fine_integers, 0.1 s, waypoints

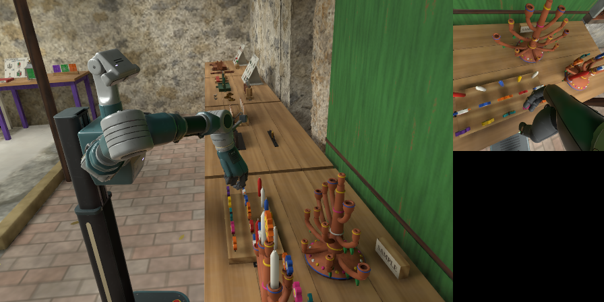R 459 -98 232, -26 44 -86, 68 -56 -48, 30, tips 15 25 124, 24 69 126, 6 69 125, -10 40 66, -21 39 60. Base. Camera 525 -1064 759, -8 91 -40, 100 6 -6
45899,-9756,23185,-23863,-10626,806,2962,1491,2455,12427,2389,6895,12566,603,6939,12537,-961,3998,6592,-2094,3927,5991,0,0,0

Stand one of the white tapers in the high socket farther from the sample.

48665,-13281,21141,-26768,-9151,-1028,2959,1509,2318,12445,2386,6809,12517,604,6899,12492,-968,4000,6584,-2100,3884,6029,29,-33,3
